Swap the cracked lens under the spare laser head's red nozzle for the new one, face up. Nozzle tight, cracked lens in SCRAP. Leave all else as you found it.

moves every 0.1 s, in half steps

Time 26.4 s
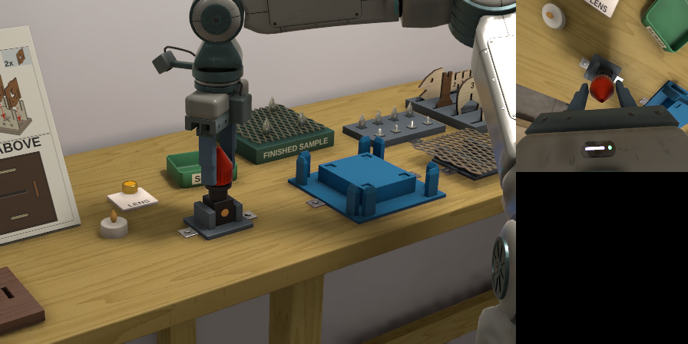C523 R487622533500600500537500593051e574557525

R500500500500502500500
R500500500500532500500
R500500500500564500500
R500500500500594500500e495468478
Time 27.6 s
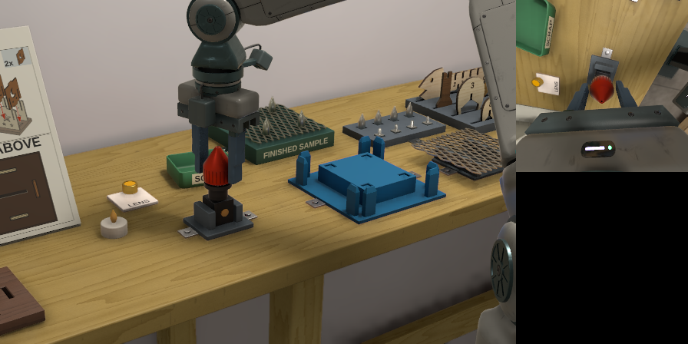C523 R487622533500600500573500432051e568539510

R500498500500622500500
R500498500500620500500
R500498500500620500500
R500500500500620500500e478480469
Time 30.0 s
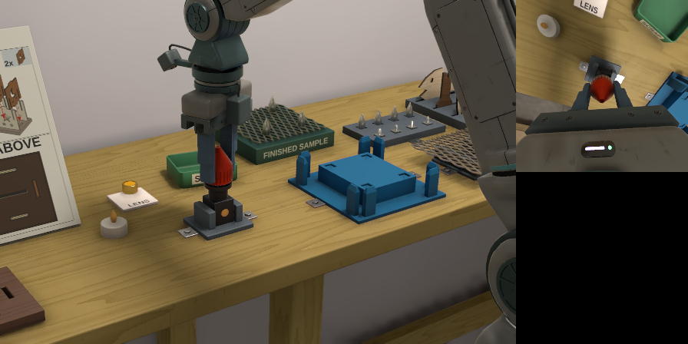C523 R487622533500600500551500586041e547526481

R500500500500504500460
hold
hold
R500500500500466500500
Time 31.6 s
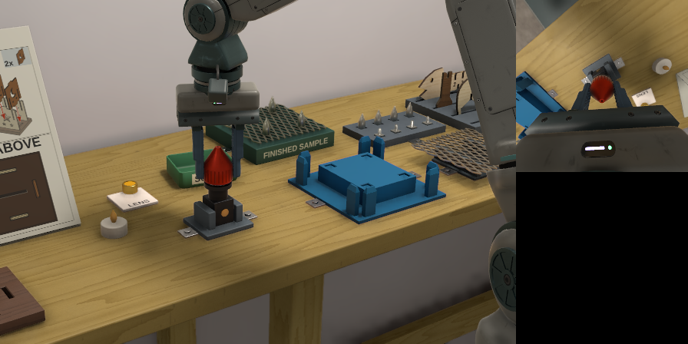C523 R487622532501600500403501475041e556528491

R500500500501378502500
R500500500501378502500
R500500500500380500500
R500500500498380501500e524516532
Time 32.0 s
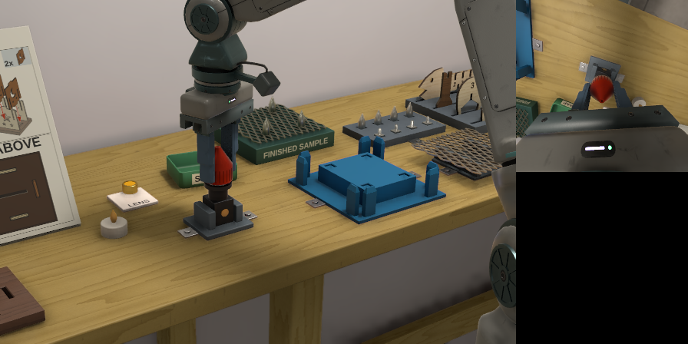C523 R487622533501600501454501411041e560531497

R500500500499380503500
R500500500499378503500
R500500500498380501500e526524538
R500500500498380501500
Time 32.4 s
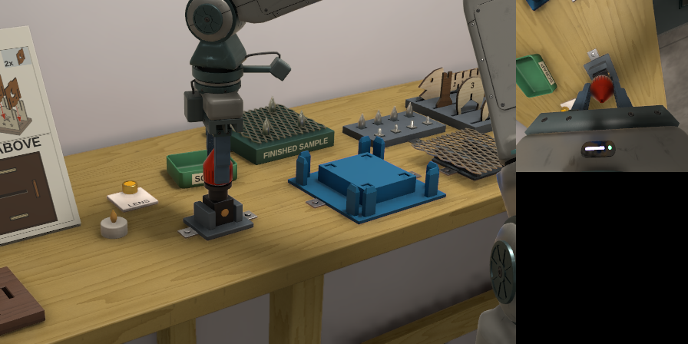C523 R487622533500600501535500406041e565534503

R500500500498380501500
R500500500498378501500e524532539
R500500500498378501500
R502500499498380501500e523538542
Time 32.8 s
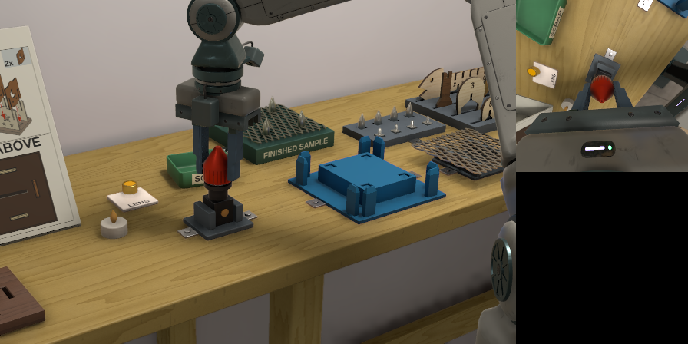C523 R487622533500600500593500464041e569540511

R502500499498380501500
R502500499498380501500
R502500499498380501500e517544539
R502500499498380501500
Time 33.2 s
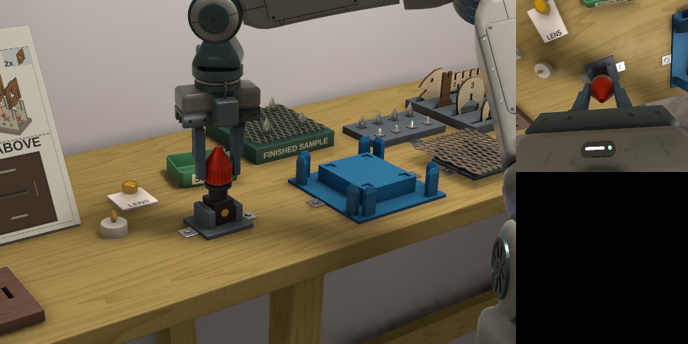C523 R486622533500600500590500544041e572548519

R502500499498380501500
R502500499498392501500e510542531
R502500499500412500500
R502498499500446500500
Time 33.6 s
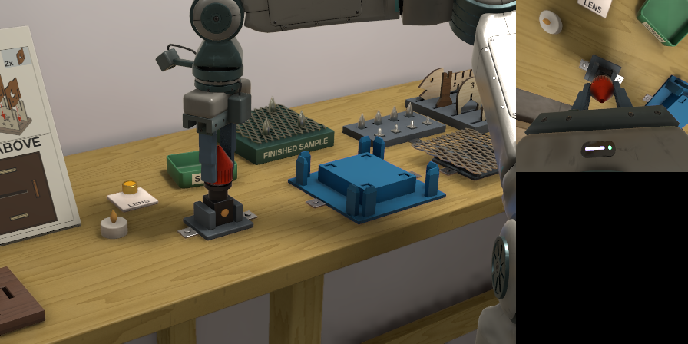C523 R486622533500600500541500591041e574556525

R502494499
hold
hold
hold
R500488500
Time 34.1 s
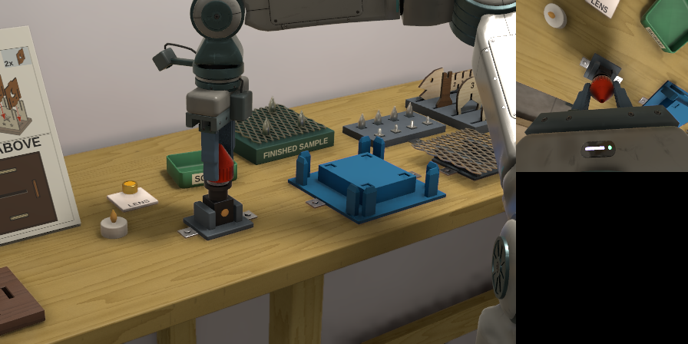C523 R487621533500600500537500593041e575557525

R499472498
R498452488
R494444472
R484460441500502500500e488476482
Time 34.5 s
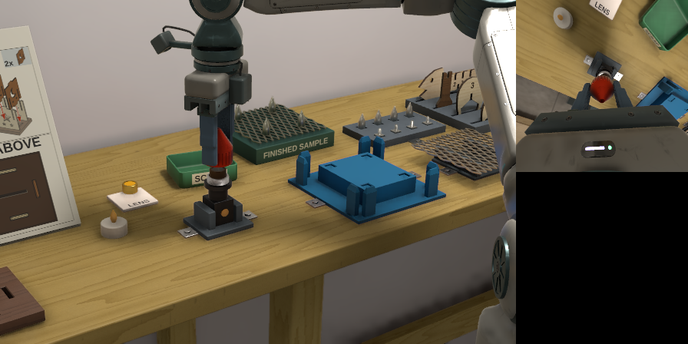C523 R486613530500600500537500593041e574553522

R476484415e480480484
R471510402500502500500e474484485
R474526407500502500500e471488488
R482556430e472504499
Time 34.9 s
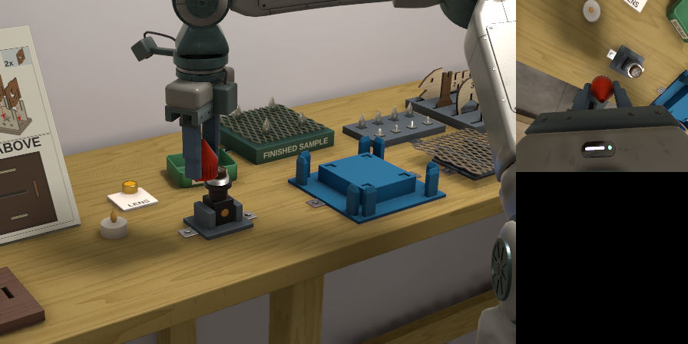C523 R481613512500600500539500592041e569549519

R488582457498502501500e476518511
R495596482498504501500e481530519
R499594494e485532522
R502578499e487528518
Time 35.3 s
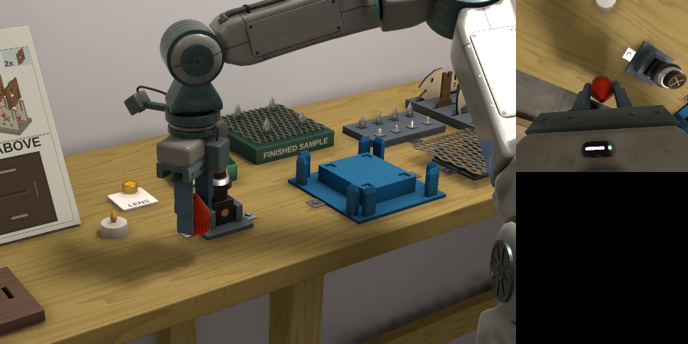C523 R480631507500600500541500591041e565554522

R502558499e489522513
R500536500e493516508
R500524500
hold
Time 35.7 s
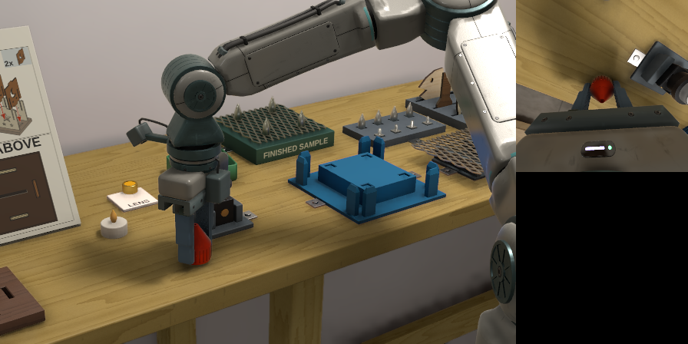C523 R480640507500600500540500591041e563558524

hold
hold
R501502502
R501504502
hold
hold
R500500500
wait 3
R500500500500500500517
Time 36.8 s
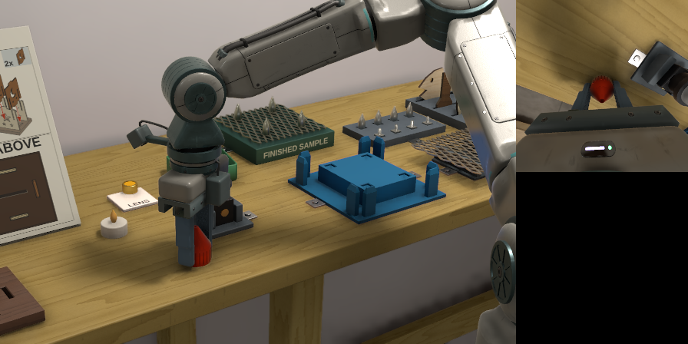C523 R480640507500600500540500591041e563558524

hold
hold
hold
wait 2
R500486500
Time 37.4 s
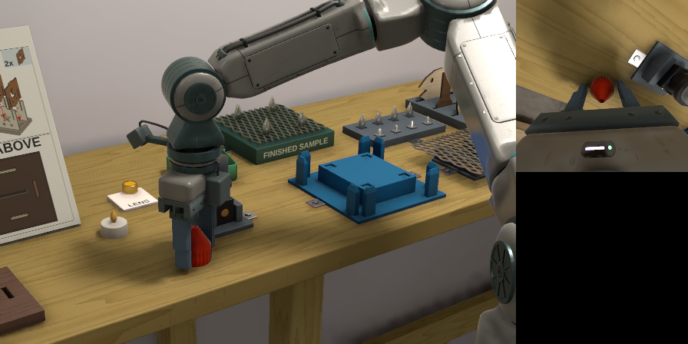C523 R480640507500600500540500591058e563558524

R500470500
R498444501505504504500
R499426503507508510497
R498412505511514517500
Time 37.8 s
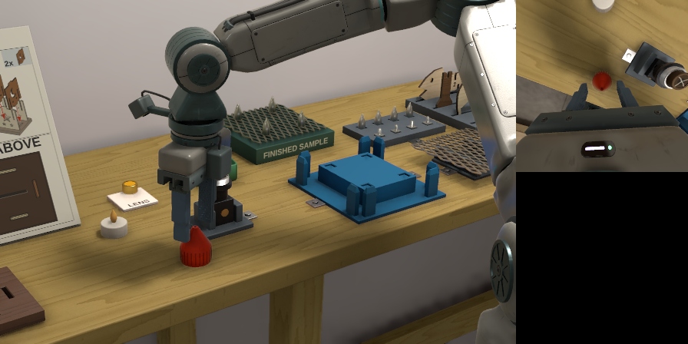C523 R480628507495600503544499590055e566552521

R500410512515518524500e551448463
R502414529519520526500
R510424547519520526495
R517448568517520527500
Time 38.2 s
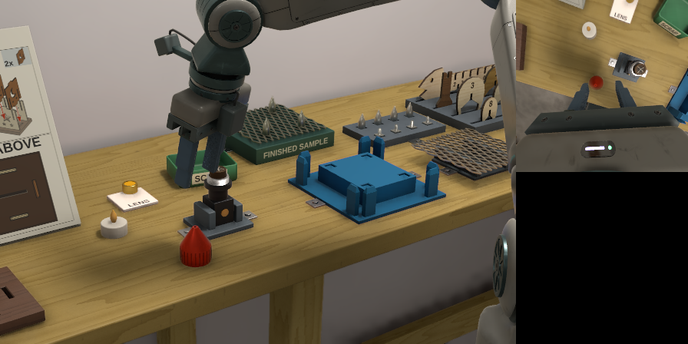C523 R480612514479596517556498583050e578542513

R523470583517520527500
R525488589519520526500
R524498582518518524496
R518510558513514520500e536500492
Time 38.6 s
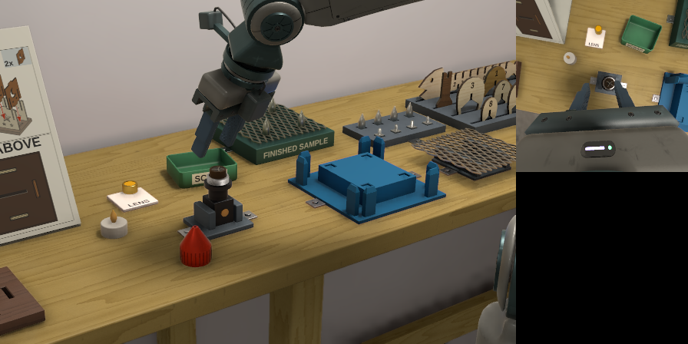C523 R485610530465588531566499575046e591539509

R510518535509510513500e521502497
R503514514506506506500
hold
hold
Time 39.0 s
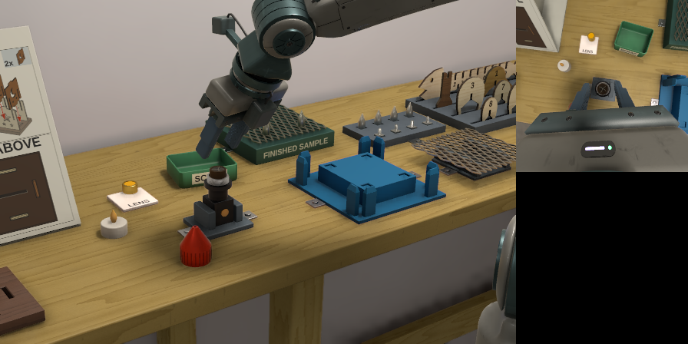C523 R486612533463586535569500572046e593540509

R500510500500500500497
R500520500500500500492
R498530501
R498530501500500500497
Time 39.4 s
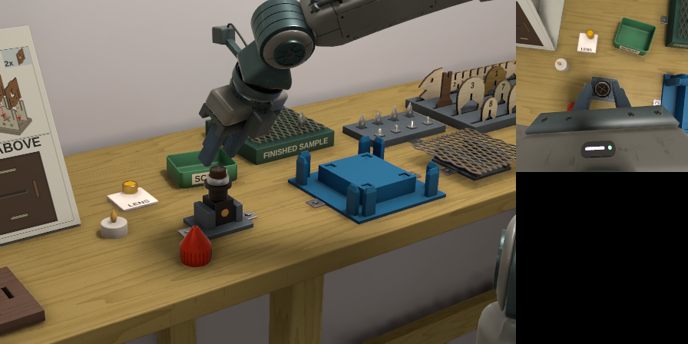C523 R486616534463586535569500572035e592540510

R498528501
R500520500
hold
hold
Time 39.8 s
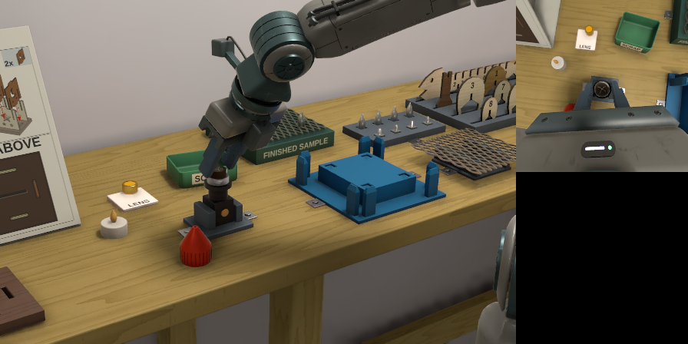C523 R486620534463586535569500572035e591541511

hold
R500500500500500500485
hold
hold
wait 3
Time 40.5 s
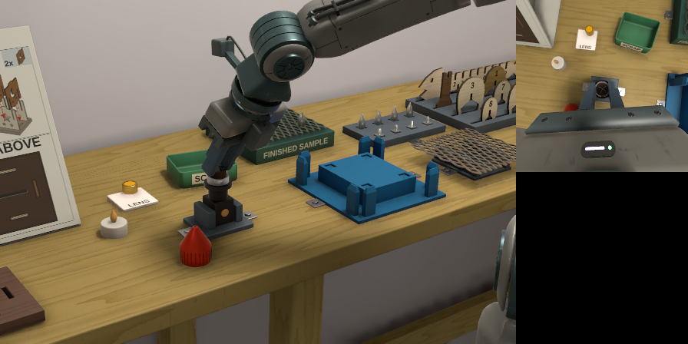C523 R486620533463586535569500572023e591541511

R500486500
R498472505
R496458525500502500500
R491456550500506500500
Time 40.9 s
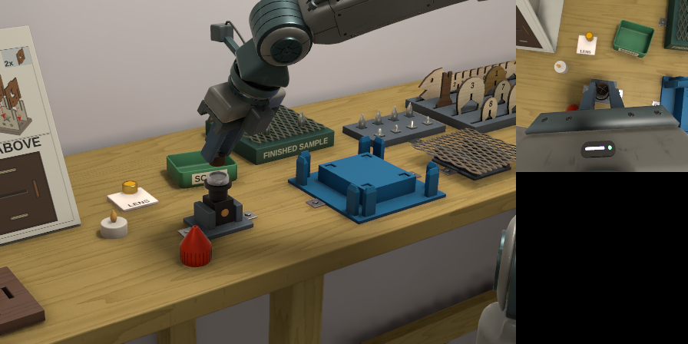C523 R485614537463586536570500572023e592540510

R485468581500508500500e488522525
R480486602500508500500e478536539
R478500614500508500500e469542544
R478504614500510500500e466542541
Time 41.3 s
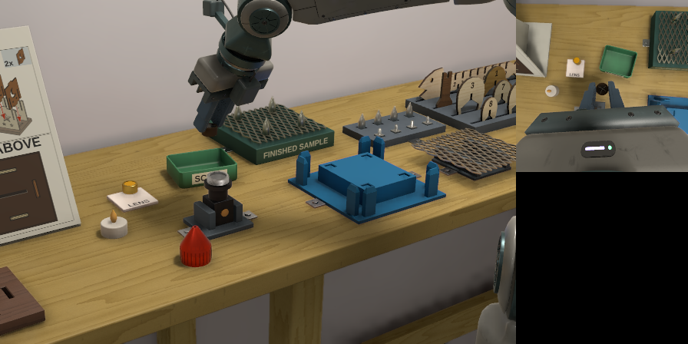C523 R481611557466586537574500568023e588546516

R479510612501510502500e463544541
R480524606503510501500e460548540
R485550581503508501500
R489570551502508499500
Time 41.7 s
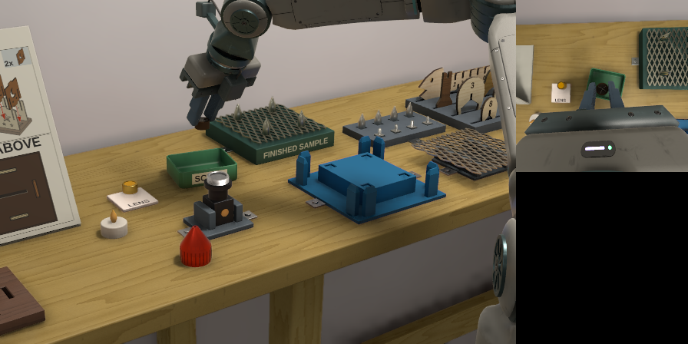C523 R477618575468586539578500563023e580556524

R496566525
R499546510501504502500
R500524500501502502500
hold
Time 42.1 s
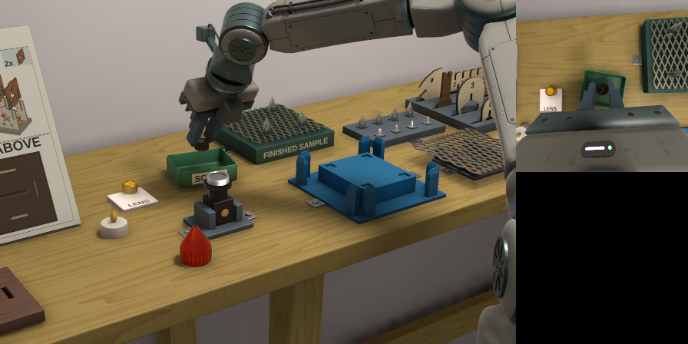C523 R477626578469586540579500561023e578559527

hold
hold
hold
R500514500
R500530500
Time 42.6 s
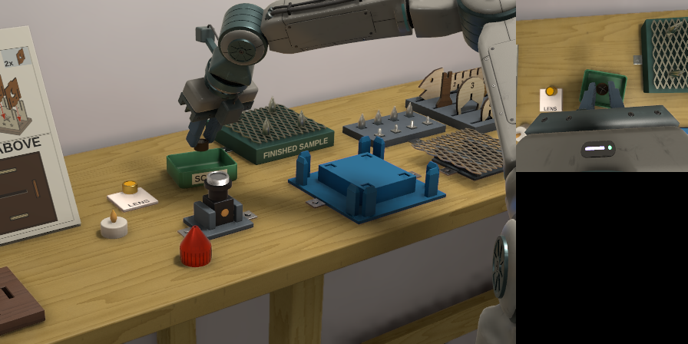C523 R477627577469586541579500561023e578559527

R498548501e495522512
R498552501e496524514
R498542501e495520512
R500526500
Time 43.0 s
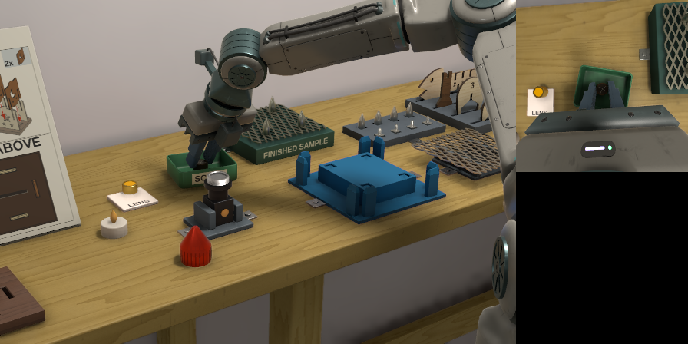C523 R476636578469586540579500561023e577564529

R500512500
hold
hold
R500504500500500500509
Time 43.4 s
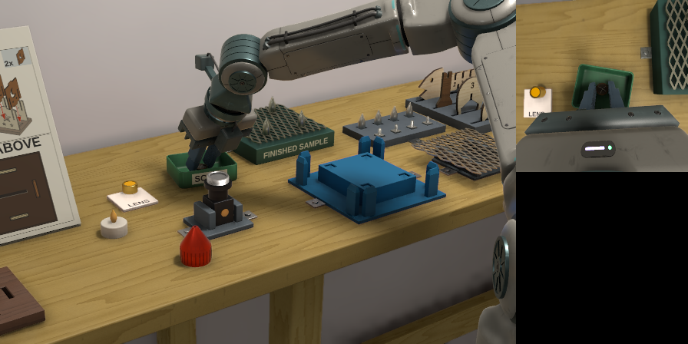C523 R476637578468586541579500561023e577564529

hold
R500502500
hold
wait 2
R500482500
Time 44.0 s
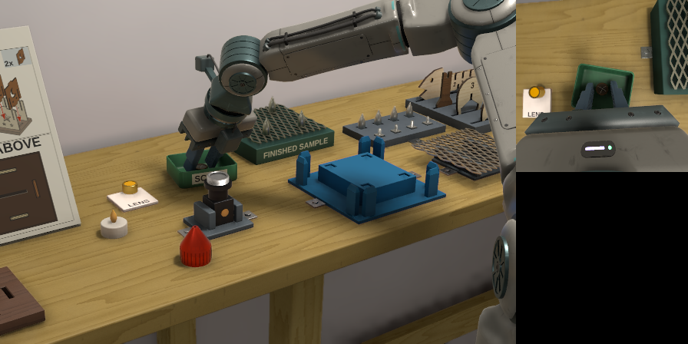C523 R476638578468586541579500561032e577564530

R500462500
R495434496500496500500
R484420488500494500505e500478487
R457428471500490500500
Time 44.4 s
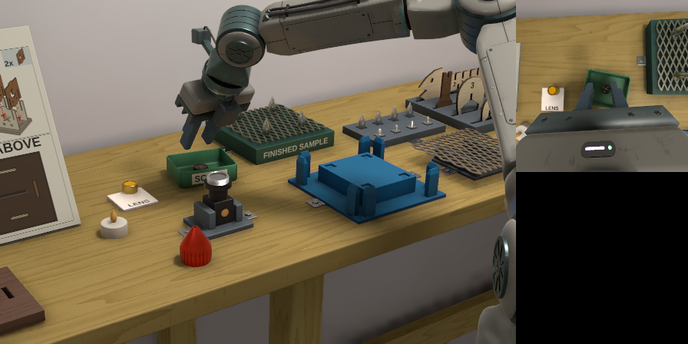C523 R474625576467586540578500563032e577560527

R429452452500486500509
R407478439500484500500
R406496435500486500513e433508498
R417520443500488500500e437518502
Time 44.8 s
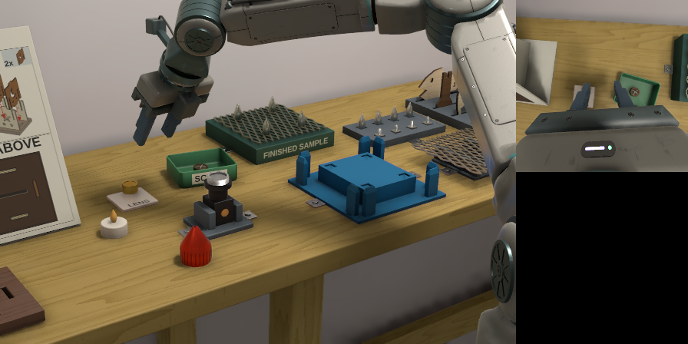C523 R457621564464586536571500571045e566559526

R431540453500488500500e448526505
R460546472500490500500
R482538487500494500500
R497522499501496502500
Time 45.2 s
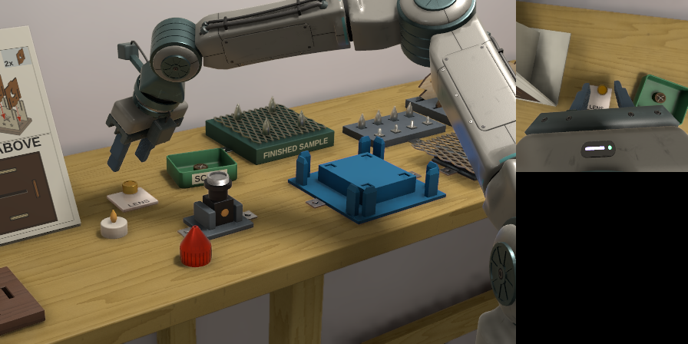C523 R450629559462586534567500575045e558563527

R500508500
hold
hold
hold
R502510499
